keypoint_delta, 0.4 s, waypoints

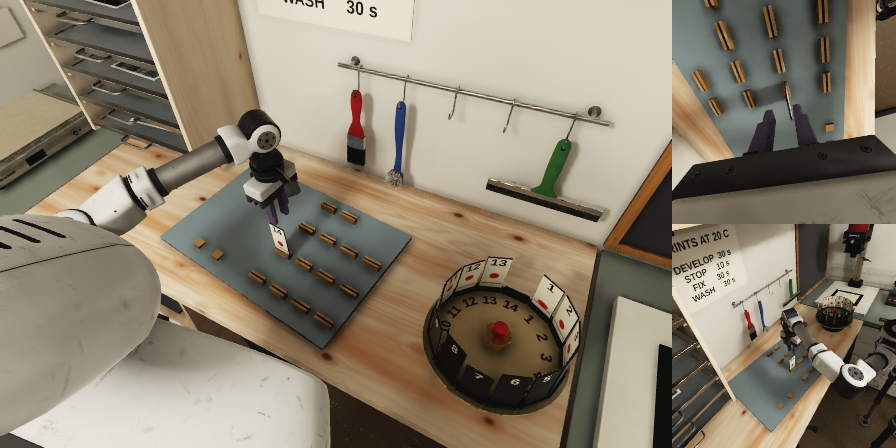R -165 677 656, 1 100 0, -60 1 -80, 26. Base. Camera 844, -4 74 67, 100 5 0

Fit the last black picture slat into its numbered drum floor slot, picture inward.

R488519505500499500500499500 B500500500
